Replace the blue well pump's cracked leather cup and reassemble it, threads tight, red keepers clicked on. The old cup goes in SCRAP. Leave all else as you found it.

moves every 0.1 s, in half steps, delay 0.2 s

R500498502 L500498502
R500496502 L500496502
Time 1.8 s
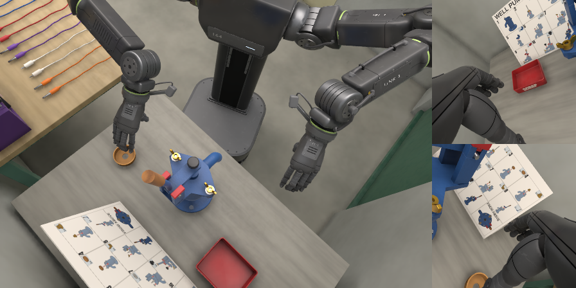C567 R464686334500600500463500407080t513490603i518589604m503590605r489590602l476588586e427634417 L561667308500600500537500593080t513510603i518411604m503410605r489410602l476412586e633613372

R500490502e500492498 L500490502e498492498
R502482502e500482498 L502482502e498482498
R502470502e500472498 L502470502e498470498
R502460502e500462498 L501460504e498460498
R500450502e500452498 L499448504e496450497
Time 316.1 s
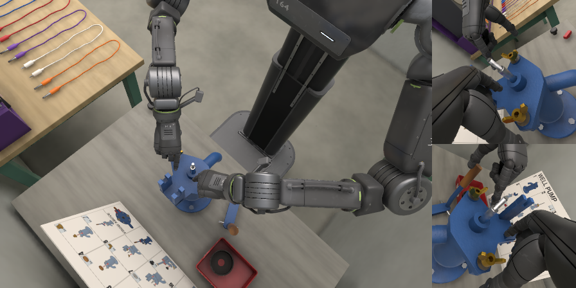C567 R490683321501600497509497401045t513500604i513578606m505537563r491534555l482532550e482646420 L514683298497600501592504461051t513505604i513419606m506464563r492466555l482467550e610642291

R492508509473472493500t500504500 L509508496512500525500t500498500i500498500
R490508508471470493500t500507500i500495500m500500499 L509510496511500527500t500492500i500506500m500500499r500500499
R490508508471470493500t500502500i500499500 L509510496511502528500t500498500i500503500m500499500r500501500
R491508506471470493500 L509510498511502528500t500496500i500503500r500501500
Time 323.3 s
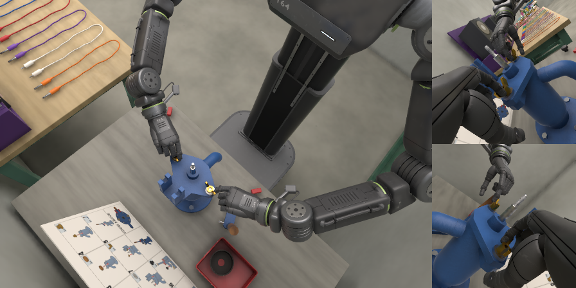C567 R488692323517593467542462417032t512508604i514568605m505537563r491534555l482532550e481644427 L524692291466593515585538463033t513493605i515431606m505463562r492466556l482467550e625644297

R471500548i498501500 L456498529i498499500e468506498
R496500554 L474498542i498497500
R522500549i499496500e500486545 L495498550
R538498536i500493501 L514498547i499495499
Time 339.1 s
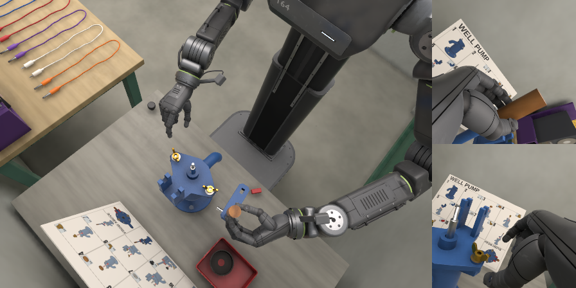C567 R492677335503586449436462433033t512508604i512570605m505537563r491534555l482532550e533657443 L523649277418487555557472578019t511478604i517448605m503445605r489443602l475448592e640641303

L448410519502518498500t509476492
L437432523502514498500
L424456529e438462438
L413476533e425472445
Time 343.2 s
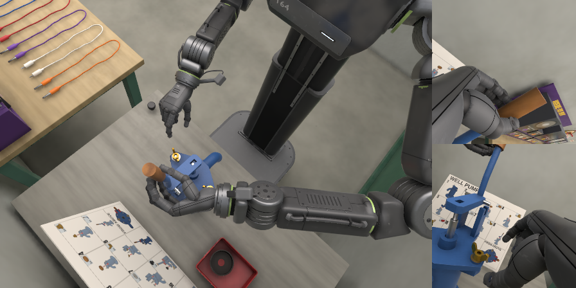C567 R492677335503586449436462433033t512508604i512570605m505537563r491534555l482532550e533656443 L486635290427489567567471568019t513478604i517447605m504445605r489444602l476449592e607627278

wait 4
L500500500
L500502500500502500500
L500508500t509476491m499508496l502502499
L500512500502500498500
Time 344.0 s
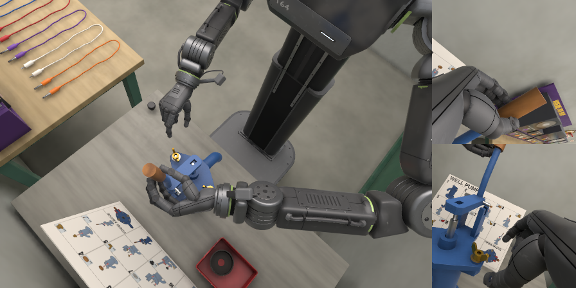C567 R492677335503586449436462433033t512508604i512570605m505537563r491534555l482532550e533656443 L486635290427489567567471568019t513478604i517447605m504445605r489444602l476449592e607629279

L500512500
L502508500
L502506502
hold
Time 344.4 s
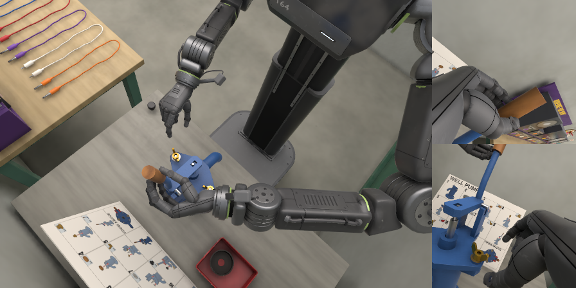C567 R492677335503586449436462433033t512508604i512570605m505537563r491534555l482532550e533656443 L485637290427489567567471568019t513478604i517447605m502445605r489444602l477449592e607632282

hold
hold
hold
hold
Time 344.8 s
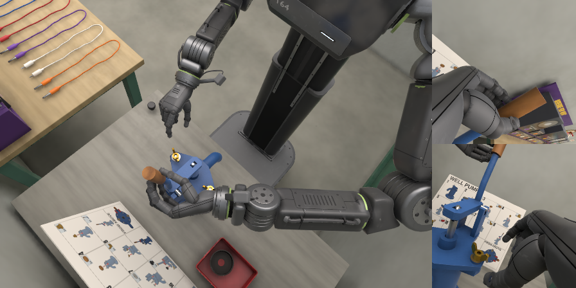C567 R492677335503586449436462433033t512508604i512570605m505537563r491534555l482532550e533656443 L485638290427489567567471568019t513478604i517447605m502445605r489444602l476449592e607632282

hold
L502500500
L500502500
L500508500502502498500
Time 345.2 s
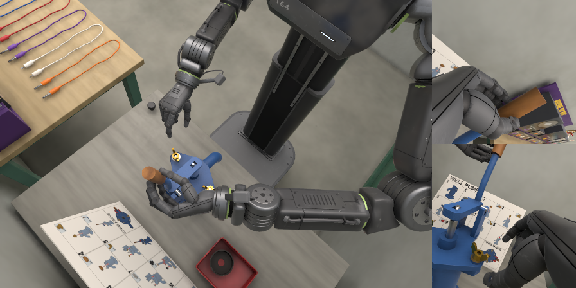C567 R492677335503586449436462433033t512508604i512570605m505537563r491534555l482532550e533656443 L485638290427489567567471568019t513478604i517447605m502445605r489444602l476449592e607633282

L498512500
L498514500
L500510500t507477491m501508497l501501500
L500506502
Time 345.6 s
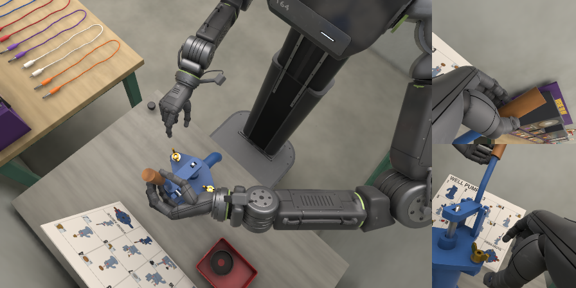C567 R492677335503586449436462433033t512508604i512570605m505537563r491534555l482532550e533656443 L485640289428489568568470567019t513478604i517447605m502445605r489444602l477449592e607635284

L502500502502500500500
R502498502
L502498502
hold
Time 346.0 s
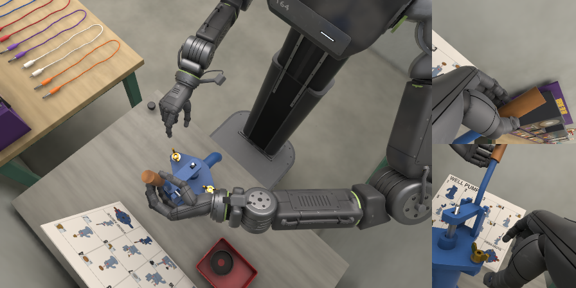C567 R492677335503586449436462433033t512508604i512570605m505537563r491534555l482532550e533656443 L485641289428488568568470567019t513477604i517447605m503445605r489444602l476449592e606637286

hold
L502500502500500500500t503488497i499505499m500504499r501502500l501501500
Lt499500500i500501500m500501500r500501500l499500500
Lt500501500i500499500m500499500r500499500l500499500
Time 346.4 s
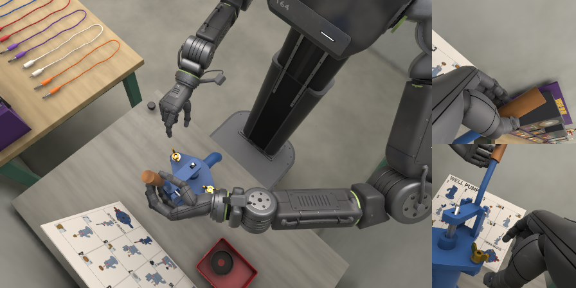C567 R492677335503586449436462433033t512508604i512570605m505537563r491534555l482532550e533656443 L485641289428488568568470567019t513478604i517446605m503445605r489444602l476449592e606637286

Lt500501500i500499500m500498500r500498500l500498500
Lt501501500i500498500m500497500r500497500l500497500
Lt501502500i500497500m500497500r500497500l501496500
Lt500508500i500491500m500492500r500492500l500489500
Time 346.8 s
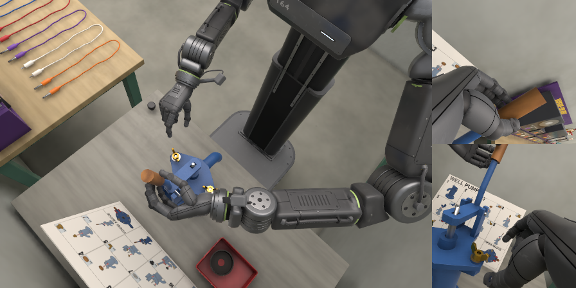C567 R492677335503586449436462433033t512508604i512570605m505537563r491534555l482532550e533656443 L485641290428488568568470567023t513480604i517445606m503443606r490442602l476447592e606637286

Lt500510500i500488500m500490500r500489500l501485500
Lt499508500r500492500l500486500
Ll501492499
hold
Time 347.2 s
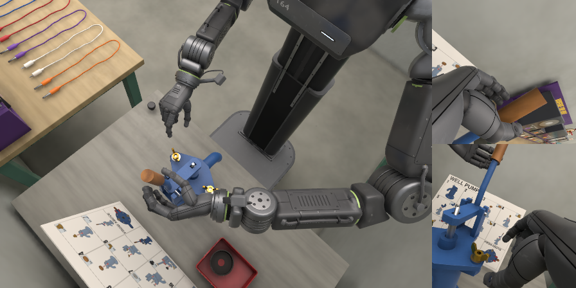C567 R492677335503586449436462433033t512508604i512570605m505537563r491534555l482532550e533657443 L485641289428488568568470567042t513488604i517434606m503433606r489432603l476433592e606637286

Ll501499500
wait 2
R499500506501500496500t500502500i500498500 L507498497
R494500511503500492500t501506500i501493500m500500498r500500499l501501499 L514500490
R486502522507498485500t500501500i500498500m500500499r501500500l501500500 L529504477
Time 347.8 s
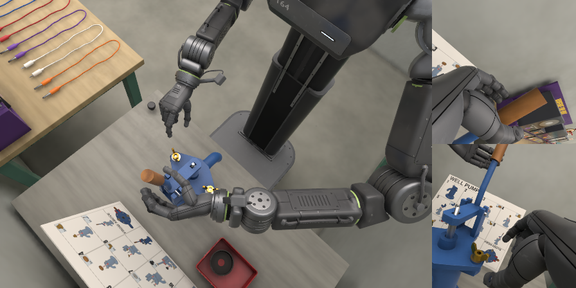C567 R492677335503586449436462433033t512508604i512570605m505537563r491534555l482532550e533656443 L485641289428488568568470567045t513490604i517432605m503432606r489431602l477429592e606637286

R475504534513498476500i500501500m501500500r500500501 L547508464496500497500
R467508545516498466500m500500501r500500501 L561518465490500498500t500505500i500495500m501495500r500495500l500495500
R462510552519496461500 L569526476482500501500t500511500i500489500m501489500r500489500l500491498
R461518558519494461500i500501500 L572536493473500503500t500516500i500484500m500484500r500485500l500488496
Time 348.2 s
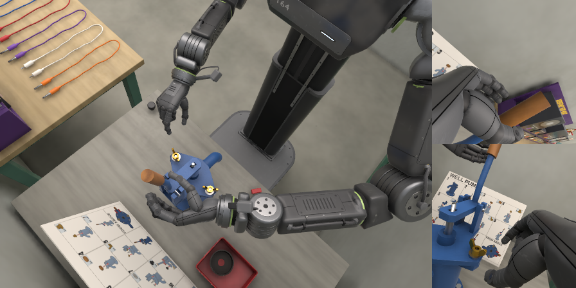C567 R489678339512587453434472431029t513510604i512568605m505537562r492534556l483533550e526655446 L490642285427489568568470567045t513490604i517432605m503432606r489431602l477429592e611638287

R462528564519488465500 L572544505467500504500t500517498i500486499m500483499r500483499l500488495
R467548571515482474500 L573548513463502501500t500511498i500489498l499491495e559518535
R470568576511474484500e429448554 L572548515462504499500e559512533
R475588581506468491500e436444551 L572548515462506499500t500502500m500498500e558506529
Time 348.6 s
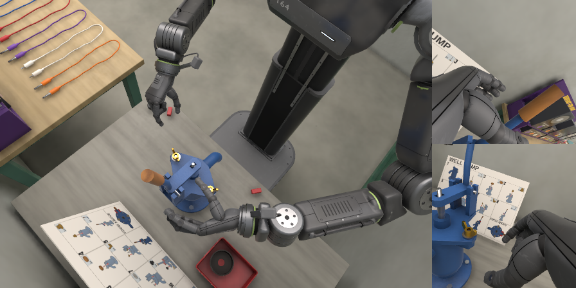C567 R484682349532587463433494426031t513509604i512569605m505537562r492534556l483532550e512650453 L501649284427499569568481571080t513507604i517415605m503414606r489413602l477415588e621642293

R479600583503464494500e437446541 L572548515462508497500e555504531
R478606587500464498500e444454526 L572548515462508495500
R478608587500464500500e460474509 L572548515461508491500
R478610587500462502500e477496492 L572548515460508486500
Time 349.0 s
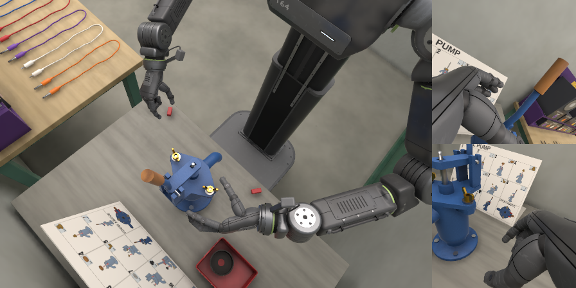C567 R480696362543586474448500415031t513509604i512569605m505537562r492534556l483532550e502641460 L513657286430515569570496572080t512511603i517411604m503410605r489410602l477415587e631643298

R480610588500460502500e490516476 L572548517460510485500
R482608584500460502500 L572546517461510483500
R483604582500462500500 L572548517461510479500
R487590571500466500500 L570548517460508476500
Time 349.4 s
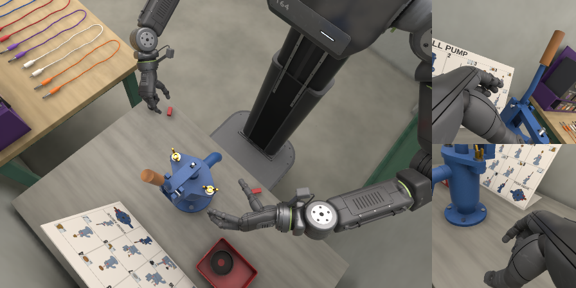C567 R476714376548586483467500406031t513509604i512569605m505537562r492534556l483532550e499642457 L525666288435535567573506568080t512511603i517411604m503410605r489410602l477415587e640639300

R490568555500474502500 L570550517458508472500
R493544535500482502500 L568556519460510472500
L565568522466514475500
L562584526473520479500
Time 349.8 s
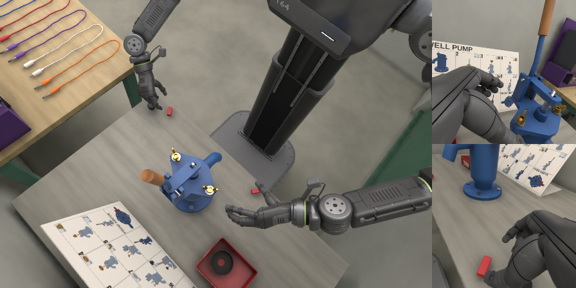C567 R474728387550586491484499401031t513509604i512569605m505537562r492534556l483532550e498646450 L536675291444559559577511563080t512511603i517411604m503410605r489410602l477415587e648630296

R501502504 L558602527479526482500
L556614529485530483500
L553622530487534483500
L551626532487534483500
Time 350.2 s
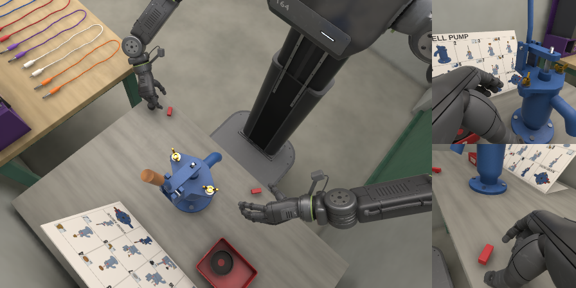C567 R474730389550586493487499401031t513509604i512569605m505537562r492534556l483532550e498647449 L546690295458573554585510552080t512511603i517411604m503410605r489410602l477415587e650631299

L551628532485534483500
L551626532484534485500
L549622531483532485500e465538522
L544606528482526487500
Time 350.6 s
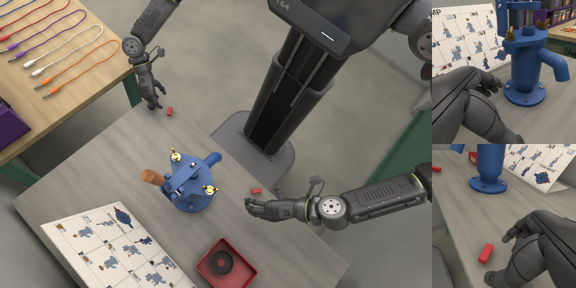C567 R473730389550586493487500401031t513509604i512569605m505537562r492534556l483532550e498647449 L555711299475580555594505535080t512511603i517411604m503410605r489410602l477415587e646639305

L533582522486520489500
L524554515491514492500
hold
hold
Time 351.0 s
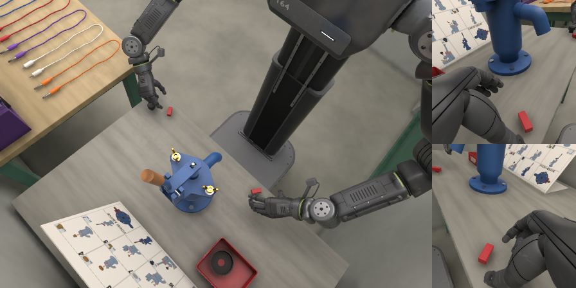C567 R473730389550586493487500401031t513509604i512569605m505537562r492534556l483532550e498647449 L562728304489586550598501520080t512511603i517411604m503410605r489410602l477415587e641644308

hold
hold
hold
hold
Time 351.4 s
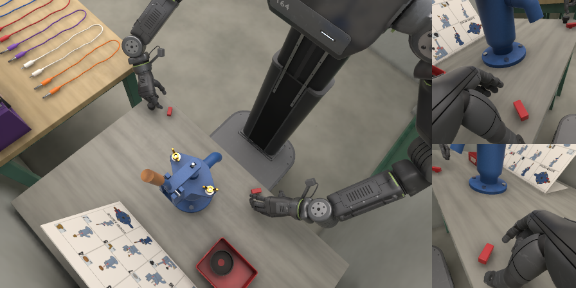C567 R473730389550586493487500401031t513509604i512569605m505537562r492534556l483532550e498647449 L563730304491586550598500518080t512511603i517411604m503410605r489410602l477415587e640645308

hold
hold
L502500498
hold
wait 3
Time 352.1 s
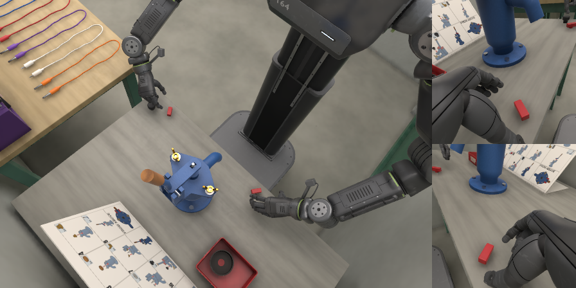C567 R473730389550586493487500401031t513509604i512569605m505537562r492534556l483532550e498647449 L563730304491586550598500518080t512511603i517411604m503410605r489410602l477415587e640645308

Lm500506500r500502501
Li498500500m500528495r500519501l500503501
Li496500500m501547477r501545489l503529503
Li496501500m502544463r502553463l506550487
Lm502525466r502536455l505547464
Lr501513465l503523460
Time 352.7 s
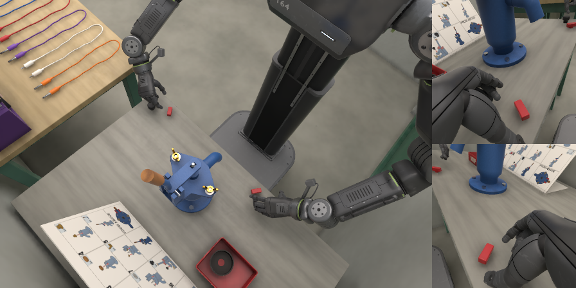C567 R473730389550586493487500401031t513509604i512569605m505537562r492534556l483532550e498647449 L563730304491586550598500518069t512511603i515410604m503448593r490442598l478432592e640645308

Lm500502493
Lm500501495l500499493
R502500498t500501500i500499500 L500500502t500498501i499507502l501500497
R506510491 L491510506t500492501i499513501
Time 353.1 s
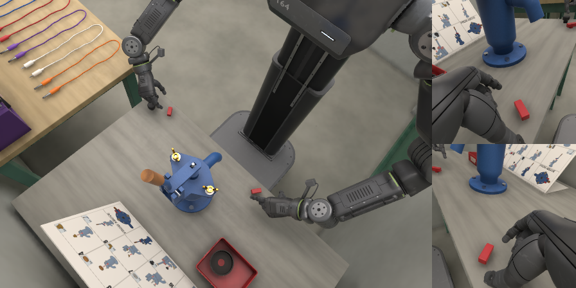C567 R473730389550586493487500401031t513509604i512569605m505537562r492534556l483532550e498647449 L563730304491586550598500518060t513510603i513411604m505463566r491466556l482467552e640645308

R511522482 L480520511500502502500t500489501i500515501
R519534473502500500500 L472534517498504502500t500488501i500511500
R524542470 L470542521i500504500
R524542478 L478544522i500505500
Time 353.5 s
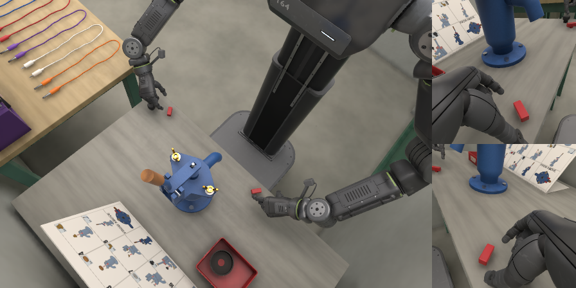C567 R475733387550586493487499401030t513510604i512569605m505537562r492534556l483532550e498648446 L561732305491586550598500518046t513503604i513426605m505464562r491467556l482468550e637647310

R523538488 L486540522t500497498
R519528495 L495530517t500499500i500501500
R513520498 L500520512t500497500i500506500m500500499r500500499
L501510508t500499500i500501500m500499500
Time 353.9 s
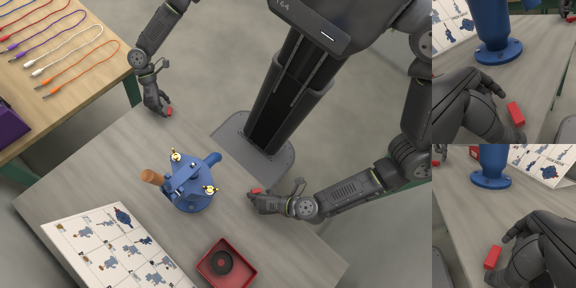C567 R478739384550586494487500401030t513510604i512569605m505537562r492534556l483532550e500652440 L557739308491587549599500516035t513495605i513431605m505464562r491467556l482468550e631651313

Lt500498500m500500501
Lt500497500i500498500m500500501
Rt500503500i500497500 Li500501500
Rt500505500i500495500 Lt500497500i500505500
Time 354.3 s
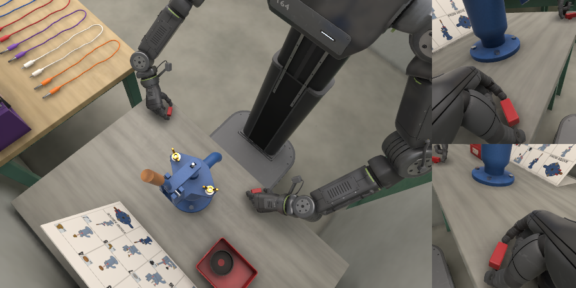C567 R479741383550587494487500401030t513510604i512568605m505537562r492534556l483532550e500652439 L557741309491587549599500517032t513492605i513432605m505463563r491467555l482468550e630652314

Rt500505500i500495500 Lt500497500
Rt500504500i500495500 Lt500496500i500505500
Rt500504500i500495500 Li500505500
Rt500504500i500494500 Lt500496500i500506500
Rt500504500i500494500 Lt500495500i500506500
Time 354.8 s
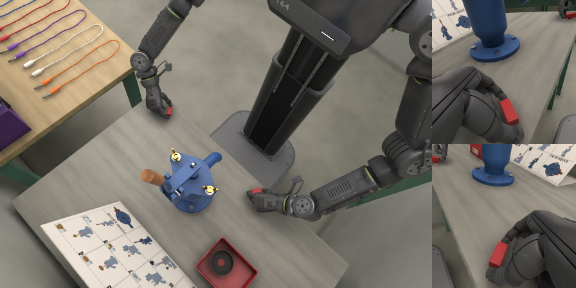C567 R479741383550587494487500401021t513515604i513563606m505537562r492534556l483532550e500652439 L557741309491587549599500517025t513489605i513437605m505464563r491467555l482468550e630652314

Rt500502499i500496499 Li500506500
Rt500508499i501491498m500500499r500500498l500501499 Lt500498499i500502499
Rt501515497i502485496m500500497l500500498 Lt500492499i501508498m500500499
Rt501517496i502484495r500500497 Lt501486497i502514496m500500497r500500498l500500498
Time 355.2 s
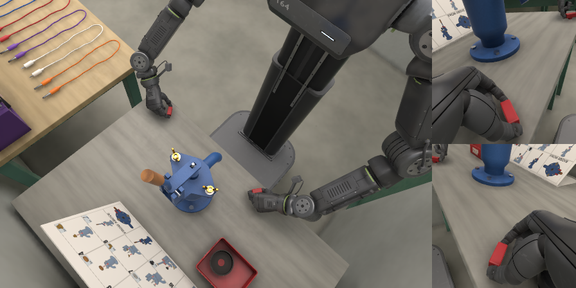C567 R479741383550587494487500401019t513516604i512560606m505537562r492534556l483532550e500652439 L557741309491587549599500517020t513486605i513442606m505464563r491467555l482468550e630652314

Rt501518496i502483496m500500497l501500498 Lt501482496i502517495
Rm500500497r500500498l501500498 Li502516495m500500497r500500497l501500498
Rr500500498 Lt501482496i502517495m500500497l501499498
Rt502517496i503483495m500500497r500500498l500500498 Lr500500498
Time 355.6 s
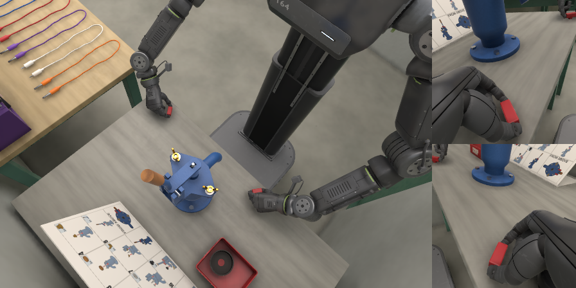C567 R479741383550587494487500401017t512518604i512559605m505537559r492534553l483533548e500652439 L557741309491587549599500517018t513484604i513443605m505463560r491467554l482467548e630652314

Lm500500497r500500498l500500498
Rm500500498r500500498l500500498
Rm500500498r500500498 Lm500500497r500500498l500500498
hold
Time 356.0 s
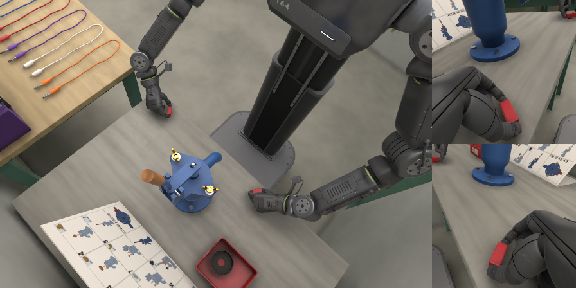C567 R479741383550587494487500401017t513517604i513558606m505537556r492534551l482533546e500652439 L557741309491587549599500517018t513484604i512443605m505463557r492467551l482467546e630652314

hold
R502488500m500501499r500501498l500501499 L502486500m500499498r500499498l500499499
R502474500 L500472500
R501450496 L499446496500498500500
R500426490500504500500 L491422492500494500500
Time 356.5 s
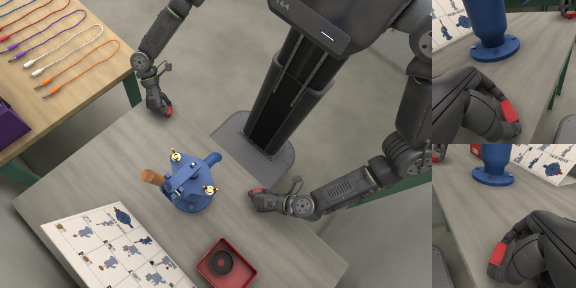C567 R479740383550587494487500401017t513517604i513558606m505537554r492534548l482533544e500652441 L557740309492587549599500517018t513484604i512443605m505463554r492466549l482466544e632651313

R500408469498512500500 L479400482500486500500
R499398449498520500500m500500499r499501499l500501499 L464388473502478500500r500499499l500499499e539446444
R496392432498524500500 L452380463502470500500e531446445
R496388422498528500500 L447376458502468502500
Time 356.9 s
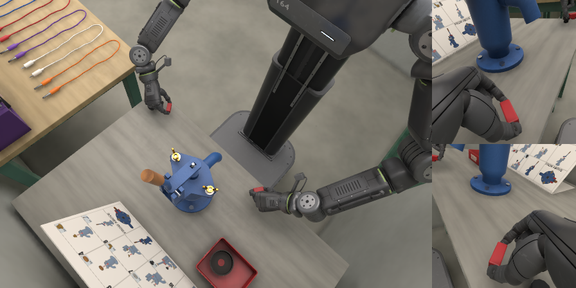C567 R479729381549587492484501401018t513517604i513558606m505538553r492534548l482534543e500647450 L555728307490587548598500521019t513484604i512443605m505462553r492466548l482466544e639644307

R495388418498530500500 L443374457502466502500
R495388416498532498500 L443374457502464502500
R495388416498532498500 L443374457502464500500r500499500
R495386416498532500500 L443374455500462500500
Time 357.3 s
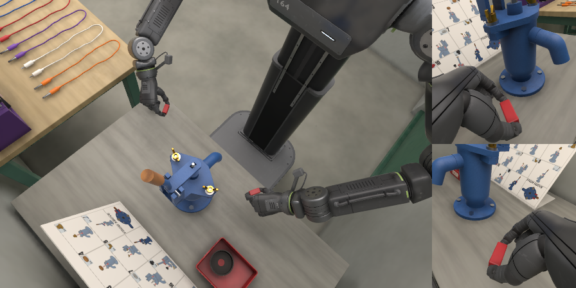C567 R478711368547587485469501405018t513517604i513558606m505538552r491535547l482535543e497643454 L546708300481587546593500537019t513484604i512443605m505462553r492465547l482465543e642638301

R495388416498532500500 L443374455500462500500
R495388416498532500500 L444376453500462502500
R495388416498532500500 L443380457500464502500
R493388415498532500500 L440388461500468502500
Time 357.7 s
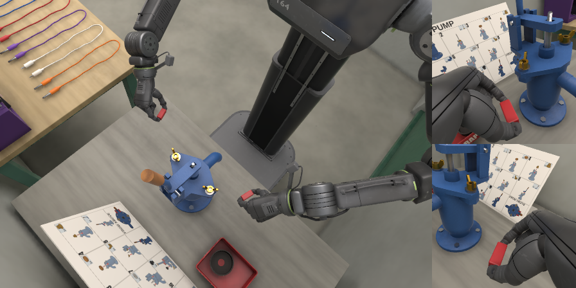C567 R477693353544587477453500412018t513517604i513558606m505538552r491535547l482535543e495643452 L536687292473587541583500556019t513484604i512443605m505462553r492464547l482465543e640639301

R495394416498530500500 L434406474500474502500
R499404414500528500500 L426430484500480500500
R506424414500522500500 L416460501500488500500
R512446411500518500500 L408482514
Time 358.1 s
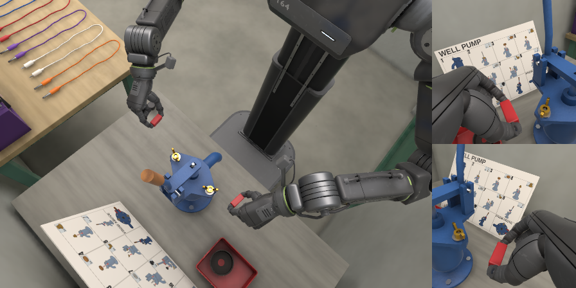C567 R476676339539587469438500421018t513517604i513558606m505538552r491535547l482535543e495649440 L526670286465587536572500569019t513484604i512443605m505462553r492464547l482465543e630644299

R519470410 L404496523
R525488407498506500500 L404504527
R527500407 L405506527
R529506408t503517496i501484495r500501500 L410506526
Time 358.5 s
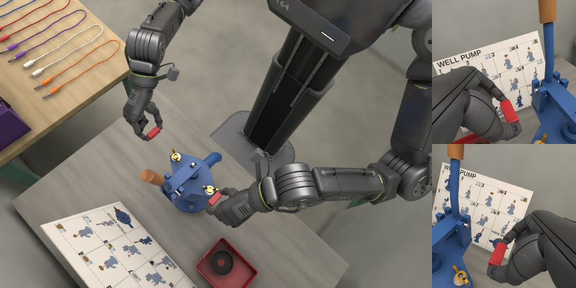C567 R477667324536587466431501427018t513517604i513558606m505538552r491535547l482535543e495654424 L511667287464587535569500572019t513484604i512443605m505462553r492464547l482465543e614648300

R529506410 L427504521
R530506416 L448504517
R524504433 L472500511
R519502453
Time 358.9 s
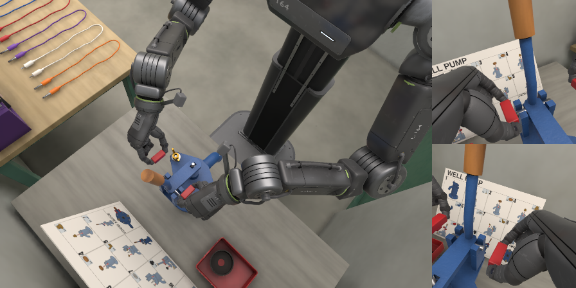C567 R482668309536587466431500428018t514517605i512558605m505538552r491536547l482535543e497655410 L497668291464587535570500572019t513484604i512443605m505462553r492464547l482465543e601650302

R511500474t500518496
hold
hold
R502498502500502500500
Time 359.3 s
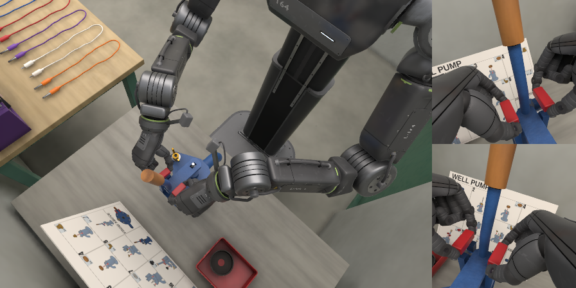C567 R484669301536587466431500428018t514517605i512558605m505538552r491536547l482535543e499655404 L494669292464587535570500572019t513484604i512443605m505462553r492464547l482465543e599650302

hold
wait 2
R500500500500498500500 L502502500
R500502500500496500500 L500504500500502500500
R498506502500494500500t499518495 L498508500
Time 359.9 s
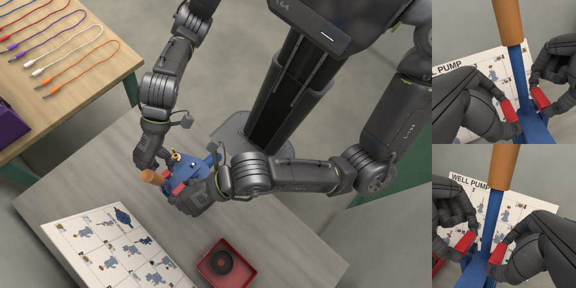C567 R485669301536587465430500428018t514517605i512558605m505538552r491536547l482535543e499655404 L494669292464587535570500572019t513484604i512443605m505462553r492464547l482465543e599650302

R498508502500492500500 L496510499
R498510502 L496512499
R500512500500494500500 L498514500
R502516502 L500516502
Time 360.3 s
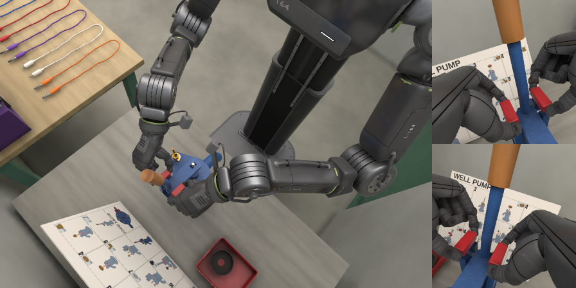C567 R484670301537587467433500426017t512518604i512559605m505538552r491536547l482535543e498655404 L494670291464587535570500571019t513484604i512443605m505462553r492464547l482465543e599650302

R502516502 L502516502t500483496
R502512502 L502512502
R500508500
R500504500
